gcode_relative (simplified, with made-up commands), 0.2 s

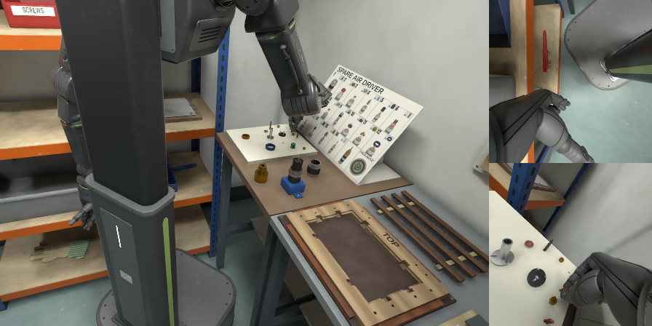R 558 -178 835, 0 0 -100, 61 79 0, 0, tips 13 31 104, 14 44 105, 6 36 63, -8 34 55, -18 33 50. L -111 273 585, -81 -5 -58, -56 -18 81, 81, tips 13 10 103, 18 -89 104, 3 -90 105, -11 -90 102, -24 -88 86. Base. Camera -521 -512 1375, 75 37 -55, 49 -87 9

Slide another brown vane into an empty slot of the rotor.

T1 G91 G1 X-0.4 Y0.0 Z2.4
T1 M100 (thumb) 0.0 1.0 0.0
